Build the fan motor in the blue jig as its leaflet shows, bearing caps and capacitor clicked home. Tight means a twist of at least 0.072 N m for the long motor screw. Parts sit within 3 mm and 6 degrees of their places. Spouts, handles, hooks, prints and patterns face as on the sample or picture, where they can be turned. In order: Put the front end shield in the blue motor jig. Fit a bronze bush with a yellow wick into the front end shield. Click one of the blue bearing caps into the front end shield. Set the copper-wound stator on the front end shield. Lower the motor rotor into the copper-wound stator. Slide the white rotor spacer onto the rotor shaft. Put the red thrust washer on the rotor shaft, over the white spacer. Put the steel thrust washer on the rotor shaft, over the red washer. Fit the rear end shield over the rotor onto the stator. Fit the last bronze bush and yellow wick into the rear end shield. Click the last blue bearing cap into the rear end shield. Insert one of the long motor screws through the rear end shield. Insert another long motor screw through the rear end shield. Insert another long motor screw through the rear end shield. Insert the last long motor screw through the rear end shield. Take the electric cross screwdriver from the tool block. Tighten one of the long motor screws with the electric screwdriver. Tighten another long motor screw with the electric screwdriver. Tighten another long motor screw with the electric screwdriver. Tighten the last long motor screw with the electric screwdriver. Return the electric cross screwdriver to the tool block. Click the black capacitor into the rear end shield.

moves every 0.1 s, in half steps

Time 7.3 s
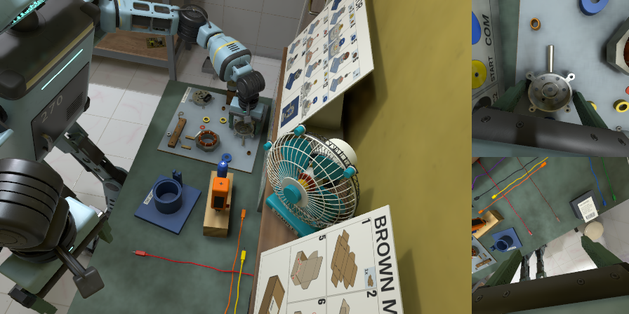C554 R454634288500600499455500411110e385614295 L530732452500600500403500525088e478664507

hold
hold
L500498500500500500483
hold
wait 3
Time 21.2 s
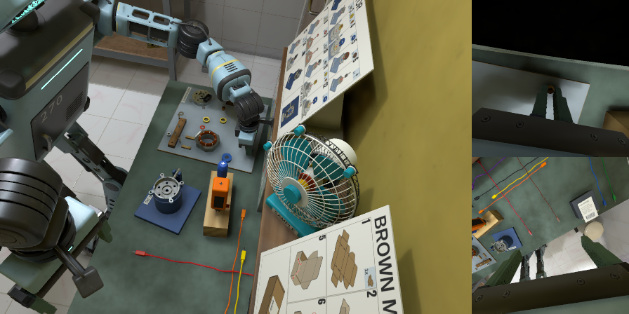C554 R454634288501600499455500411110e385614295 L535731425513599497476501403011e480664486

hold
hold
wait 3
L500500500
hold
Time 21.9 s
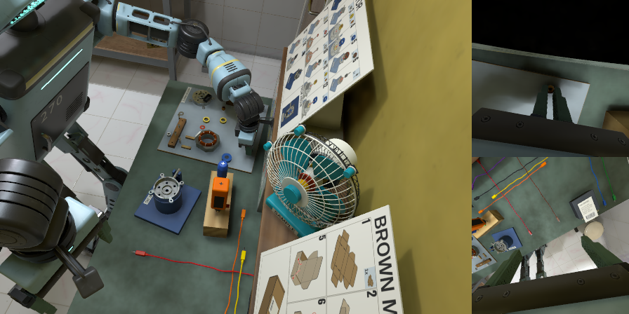C554 R454634288500600500455500411110e385614295 L535731425513599497476501403011e480664486

hold
hold
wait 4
L500500500500500500513
L500504500
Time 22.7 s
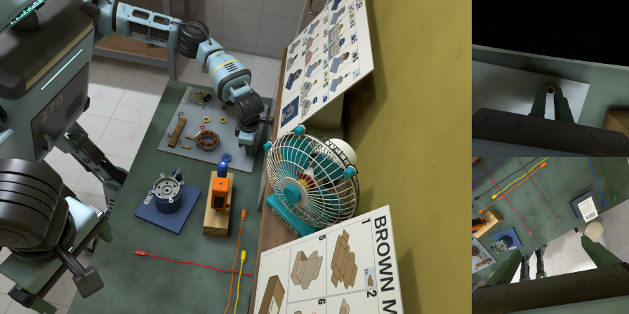C554 R454634288500600499455500411110e385614295 L535731425513599497476501403022e480664486

L500506500
hold
L500498500
L500488500
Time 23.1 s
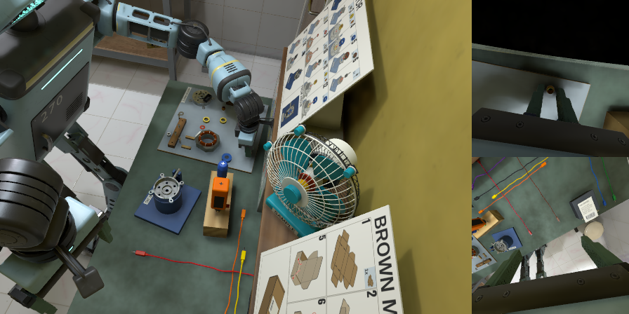C554 R454634288500600500455500411110e385614295 L535732425513599497476501403024e480665486

L500480500
L500486500
hold
hold
L502494500
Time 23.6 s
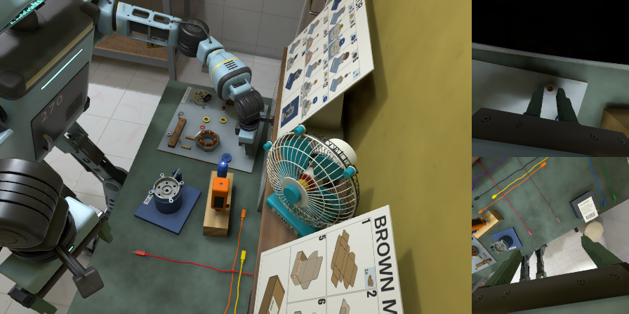C554 R454634288500600500455500411110e385614295 L535729425513599497476501403024e480664486

L502490500
L502496500
L500508500
L500508500
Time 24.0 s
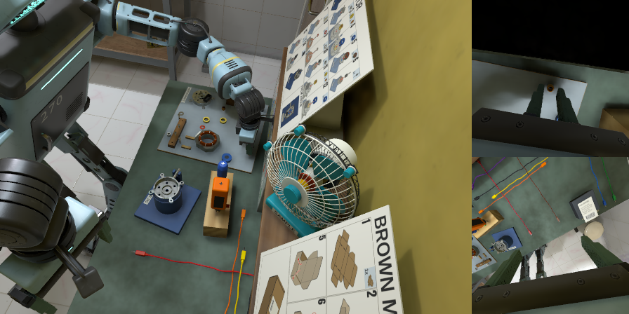C554 R454634288500600500455500411110e385614295 L535729426513599497476501403024e480663486

hold
hold
hold
L500508500
L500516500
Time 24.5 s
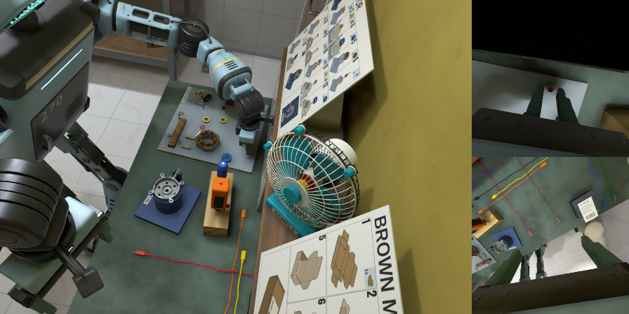C554 R454634288500600500455500411110e385614295 L536730426513599497476501403024e480664486

L500516500
L500510500
hold
L500502500
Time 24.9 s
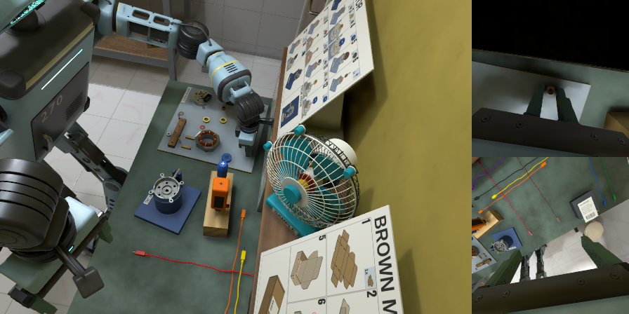C554 R454634288500600500455500411110e385614295 L535732426513599497476501403024e480665486

L500500500500500498487
hold
L500500500
hold
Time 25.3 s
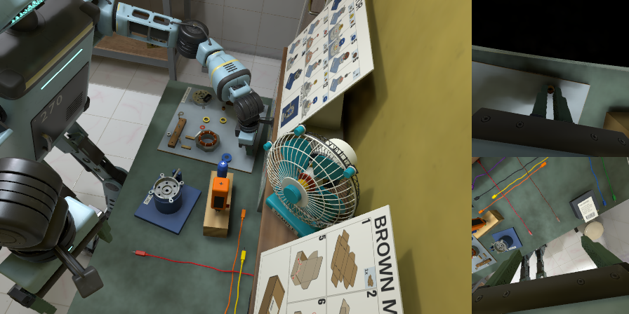C554 R454634288501600499455500411110e385614295 L535732426514599497476501403012e480665486

hold
hold
L492496510
L483488525
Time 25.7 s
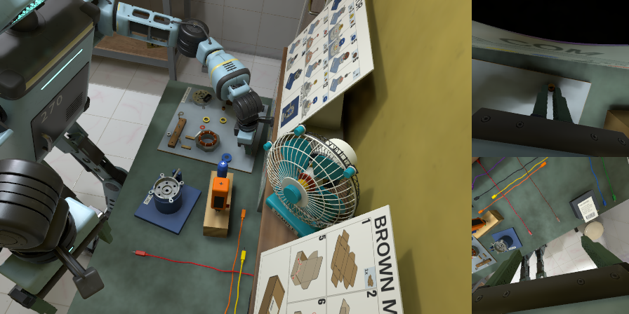C554 R454634288500600500455500411110e385614295 L534731427514599498476501403011e480665487

L467482553
L461484556
L478494533
L494500508
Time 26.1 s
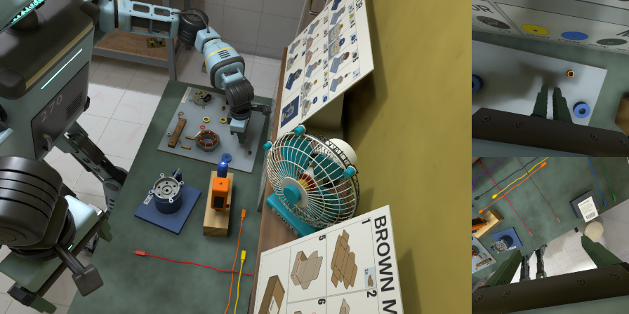C554 R454633289501600499455500411110e385614295 L529729436514599497476501403011e479663501

hold
hold
hold
L511494486500496504500
